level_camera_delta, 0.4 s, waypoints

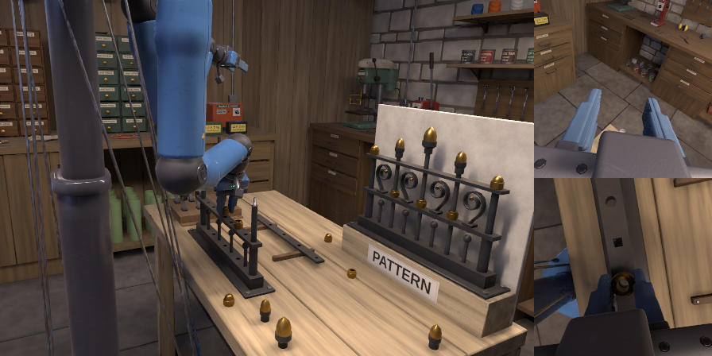R -113 410 1187, -18 92 36, 89 0 46, 26. L -111 -5 1662, 46 29 84, 88 0 -48, 50. Base. Camera 573, 1 25 97, 100 -3 0

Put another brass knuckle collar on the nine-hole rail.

R501505499500500500474 L500500500 B500500500
